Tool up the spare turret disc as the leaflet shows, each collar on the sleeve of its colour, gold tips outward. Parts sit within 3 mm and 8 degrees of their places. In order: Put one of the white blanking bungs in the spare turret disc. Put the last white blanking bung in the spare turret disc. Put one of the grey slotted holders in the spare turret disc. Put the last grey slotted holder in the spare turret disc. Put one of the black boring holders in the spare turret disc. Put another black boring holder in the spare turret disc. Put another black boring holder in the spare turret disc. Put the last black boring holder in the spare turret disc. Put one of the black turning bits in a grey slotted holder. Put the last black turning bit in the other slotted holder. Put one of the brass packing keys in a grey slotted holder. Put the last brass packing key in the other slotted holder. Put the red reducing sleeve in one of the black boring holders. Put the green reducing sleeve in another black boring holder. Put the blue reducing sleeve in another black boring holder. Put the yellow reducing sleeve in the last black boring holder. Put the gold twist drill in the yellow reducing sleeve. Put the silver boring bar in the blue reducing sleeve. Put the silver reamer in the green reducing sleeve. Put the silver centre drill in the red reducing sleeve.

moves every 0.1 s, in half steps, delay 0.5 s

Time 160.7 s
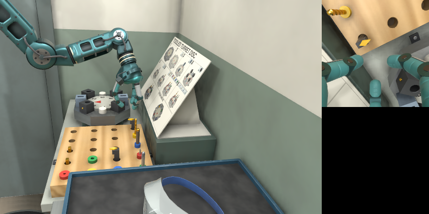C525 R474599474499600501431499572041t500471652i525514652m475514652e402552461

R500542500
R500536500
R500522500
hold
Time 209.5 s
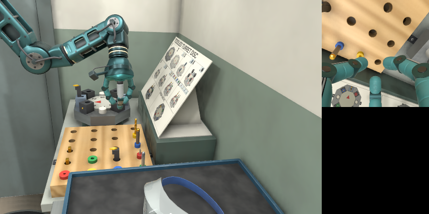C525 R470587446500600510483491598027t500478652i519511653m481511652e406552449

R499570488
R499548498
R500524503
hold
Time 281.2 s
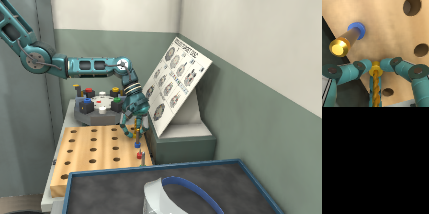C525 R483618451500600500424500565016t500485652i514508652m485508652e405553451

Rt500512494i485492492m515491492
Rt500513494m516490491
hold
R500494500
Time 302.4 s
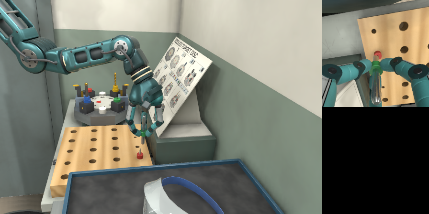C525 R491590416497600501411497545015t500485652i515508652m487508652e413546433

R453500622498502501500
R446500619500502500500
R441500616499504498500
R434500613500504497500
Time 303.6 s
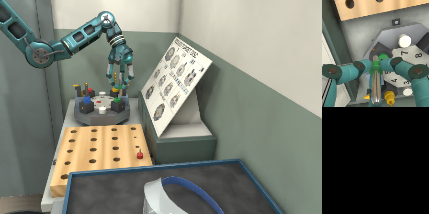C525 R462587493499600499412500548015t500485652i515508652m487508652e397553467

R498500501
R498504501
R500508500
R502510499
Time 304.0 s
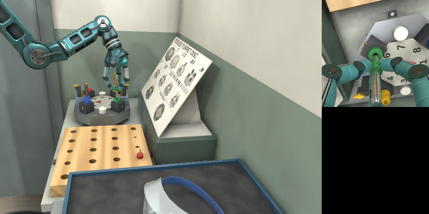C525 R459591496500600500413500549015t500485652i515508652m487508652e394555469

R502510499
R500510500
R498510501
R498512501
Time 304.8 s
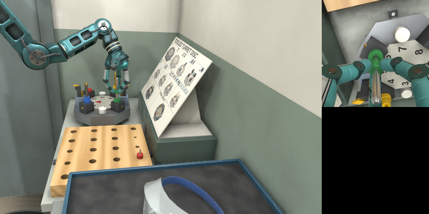C525 R459594496499600500413500549015t500485652i515508652m487508652e393555468

R499510498
R500510500
R500510500
R500510500
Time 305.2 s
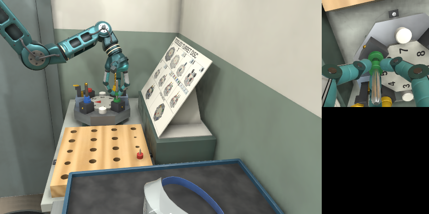C525 R459596496499600500413500549015t500485652i515508652m487508652e393556468

R500510500
R500506500
hold
hold
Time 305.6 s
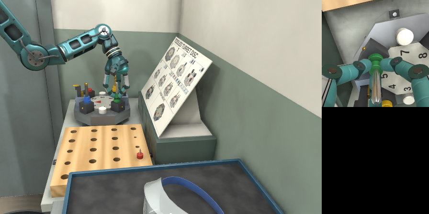C525 R459599496499600500413500549015t500485652i515508652m487508652e392556467

R500500500499498498500t500507497i491494496m508496496
Rt500501500i499500500m501500500
R500500500500498500500t500499500i501500500m499500500
R500498500t500498500i501501500m499501500
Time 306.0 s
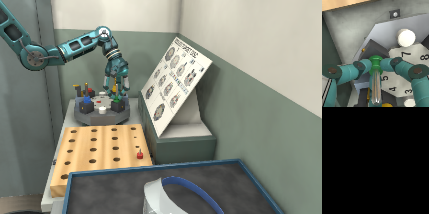C525 R459600496499600500413500549015t500485652i515508652m487508652e392556467

R500480500t500498499i502501499m498501499
R500460500t500498499i502501499m498501499
R500448500t500495500i504502500m495503500
R500446497t500495500m496502501
R505438494
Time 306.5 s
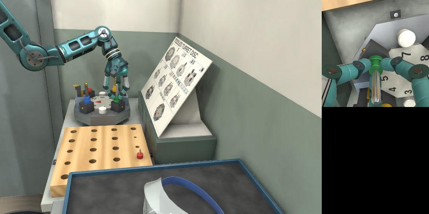C525 R459600496500600499412500548018t500483653i516509653m485508652e392556467

R515436484500500503500
R537454453499498506500
R559474419500496507500
R565490400502496506500
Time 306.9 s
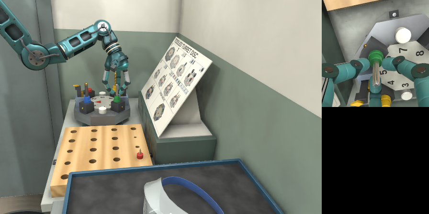C525 R459594496500600499412500548022t500481652i517510652m484509651e393555468

R563496394501496504500
R555500390501496504500
R550500389
R544506388502498499500
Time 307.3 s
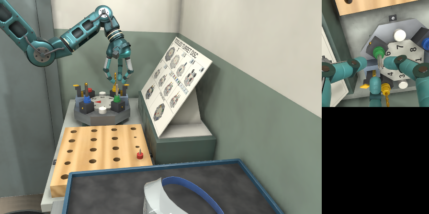C525 R463581491498600499412499547029t500477652i520512653m480511652e399552468

R538512387
R534522388
R529536391499502496500
R525556399500504493500
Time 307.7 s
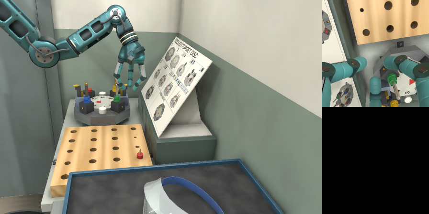C525 R476579468494600500411494544029t500477652i520512653m480511652e407550458

R521574410500504493500
R514590432497504492500
R510602453497504492500
R505596474
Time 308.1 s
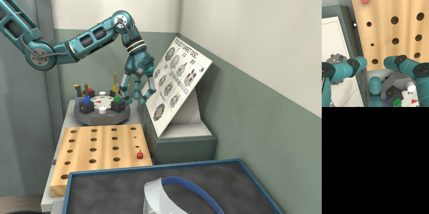C525 R484582444493600501410494543029t500477652i520512653m480511652e411549446

R503578490
R500558500
R498544501
R498524501
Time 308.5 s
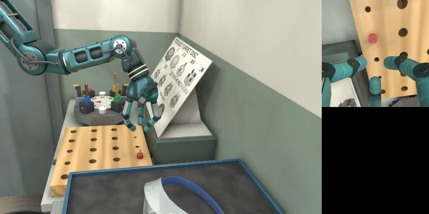C525 R488597424498600501411497546029t500477652i520512653m480511652e409550438

hold
hold
hold
Rt500505500i495497500m504497500
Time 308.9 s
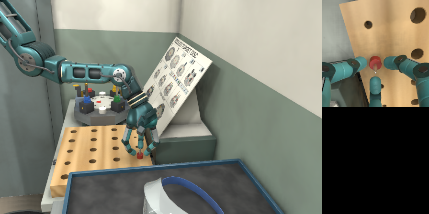C525 R489615420499600500412499547029t500477652i520512653m480511652e409550436

hold
hold
Rt500505500i495497500m505497500
Ri495497500
Rt500499500i499499500m502499500
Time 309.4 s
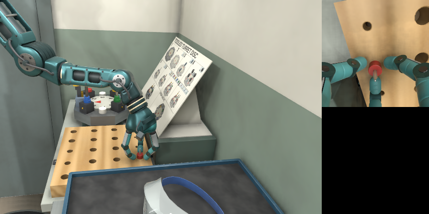C525 R489618420500600500412500547029t500477652i520512653m480511652e409550436

Rt500504498i493496496m506496496
Rt500510495i487493492m512493492
Rt500514493i483490489m516490490
hold
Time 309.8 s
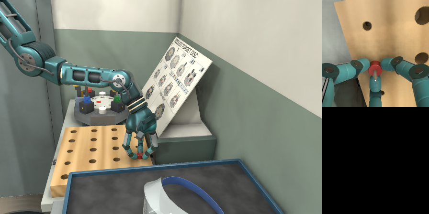C525 R489618420500600500412500547019t500482652i515509653m485509653e409550437

R500490500
R500472500
R500460500
R500458500
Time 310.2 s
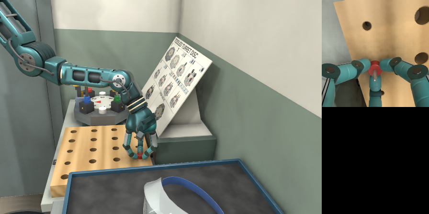C525 R489618420500600500412500547016t500483652i514508653m486508652e409550437

R500468500
hold
hold
hold
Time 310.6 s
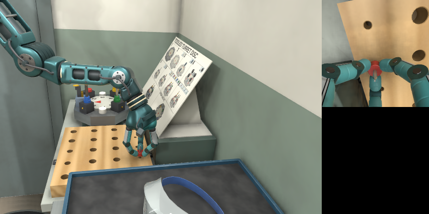C525 R489614420500600500412500547015t500483652i513508652m487508652e408550437

R501468504
R498434511
R493408528500496503500
R487398547501494504500
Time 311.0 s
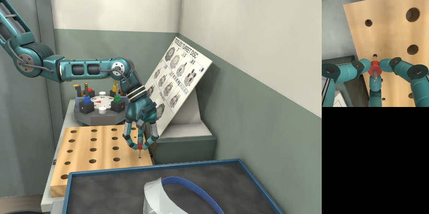C525 R489609420500600500412500547015t500483652i513508652m487508652e408551437

R484404572502492506500
R478420591502492509500
R473438605500492507500
R467454614500492507500
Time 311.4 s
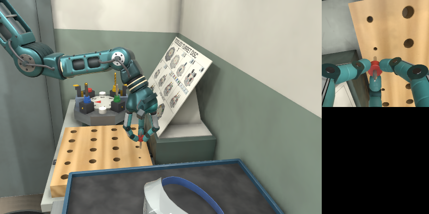C525 R489600422500600500412500547015t500483652i513508652m487508652e408551437

R458472618499492506500
R452482617500494503500
R447492616500494503500
R443496612500494503500
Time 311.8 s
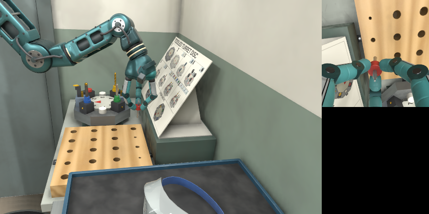C525 R486582436496600501409497542015t500483652i513508652m487508652e411549443

R435500608498496501500
R430500604499496498500
R423500602i485490491m514491492
R417500596500496500500
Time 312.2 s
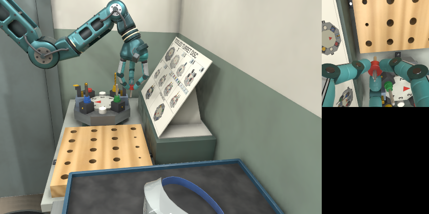C525 R476574464494600500407494537015t500483652i513508652m487508652e409549455

R409500589502496499500
R405500583500496497500i485490491m514491492
R400502577502496496500i485490491m514491492
R401510571502496496500i485490491m514491492
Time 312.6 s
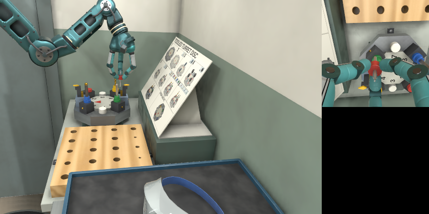C525 R462574488494600498406495533015t500483652i513508652m487508652e402551466

R407538556502498496500i485490491m514490492
R421564538500498497500i485490491m514490492
R453572520i485490491m514490492
R483560507i485490491m514490492
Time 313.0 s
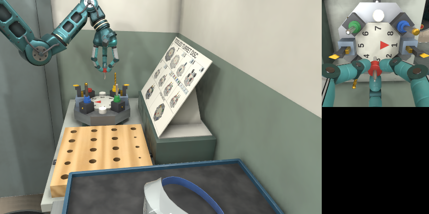C525 R443574508497600498405498531015t500483652i513508652m487508652e391554474

R497536500i485490491m514490492
Ri485490491m514490492
R500500500502500499500i485489491m514490492
Ri485489491m514490492
